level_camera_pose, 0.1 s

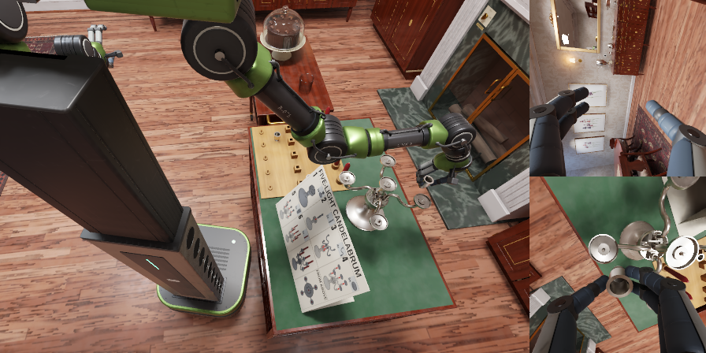R 561 757 465, -9 100 1, -97 -9 23, 20, tips 0 -19 145, 12 18 147, -12 18 146. L -559 584 925, -12 18 98, 2 98 -18, 80, tips 0 49 146, 12 -48 147, -12 -48 147. Base. Camera 1817, 2 85 53, 100 -2 0
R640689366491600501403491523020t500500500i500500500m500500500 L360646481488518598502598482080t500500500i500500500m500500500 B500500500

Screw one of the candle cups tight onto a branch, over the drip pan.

R645691360496600501403496522005t500514495i500488496m500489496
